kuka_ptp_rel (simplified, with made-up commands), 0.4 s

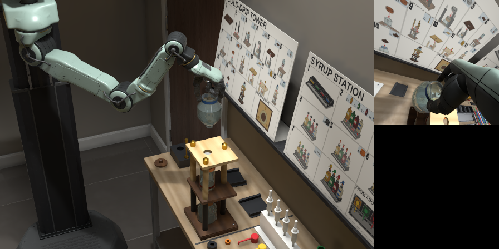R joints -46 65 82 15 -111 -13, 525 559 483, -1 0 -100, 36 93 0, 35, tips 19 19 149, 19 92 150, 8 54 76, -13 52 67. Torso joints 656. Base. Camera 2197 -163 1520, -79 30 -54, 36 93 -1

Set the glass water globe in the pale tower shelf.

PTP_REL {A1 7.34, A2 5.79, A3 -11.36, A4 3.55, A5 4.32, A6 -6.10}
GRIP(20.2)
